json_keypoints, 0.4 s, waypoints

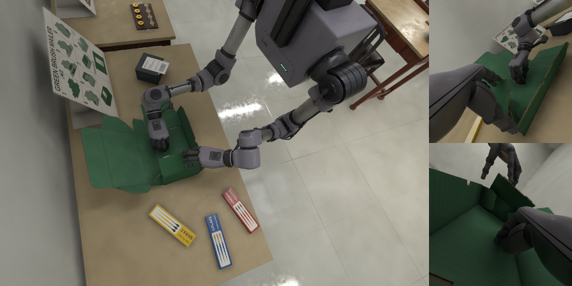R 518 6 794, 8 43 -90, 15 89 44, 0, tips 11 50 120, 21 49 125, 5 56 126, -11 51 122, -29 52 109. L 437 149 902, 30 -20 -93, -72 59 -36, 96, tips 15 8 124, 26 -106 124, 5 -101 125, -16 -101 122, -38 -95 107. Base. Camera 637 360 1718, -33 -27 -91, -86 48 17
{"right": {"points": [507.7, -45.9, 901.9, 516.2, -3.3, 789.6, 519.2, 14.5, 798.4], "thumb": [11.3, 50.4, 119.9], "index": [20.6, 48.8, 124.8], "middle": [5.0, 55.6, 126.5], "ring": [-11.1, 51.0, 121.7], "little": [-29.1, 52.2, 109.5]}, "left": {"points": [400.7, 173.0, 1014.1, 395.3, 183.4, 881.4, 478.8, 114.6, 923.3], "thumb": [15.0, 7.7, 124.2], "index": [26.0, -106.3, 124.0], "middle": [5.0, -101.0, 125.1], "ring": [-15.7, -101.3, 122.0], "little": [-38.2, -95.2, 106.6]}, "base": [0.0, 0.0, 0.000]}

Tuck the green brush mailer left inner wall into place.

{"right": {"points": [504.5, -46.1, 890.6, 511.2, -4.9, 777.6, 514.5, 13.1, 786.2], "thumb": [14.2, 44.8, 121.1], "index": [20.5, 48.8, 124.9], "middle": [5.0, 50.6, 126.5], "ring": [-11.6, 51.1, 121.6], "little": [-29.2, 52.2, 109.5]}, "left": {"points": [393.6, 172.2, 1012.2, 386.7, 183.1, 879.5, 472.2, 116.2, 920.3], "thumb": [15.2, 7.5, 124.3], "index": [26.0, -106.4, 123.7], "middle": [5.0, -101.3, 125.1], "ring": [-15.7, -101.5, 122.0], "little": [-38.6, -98.4, 104.9]}, "base": [-0.1, -0.1, 0.000]}
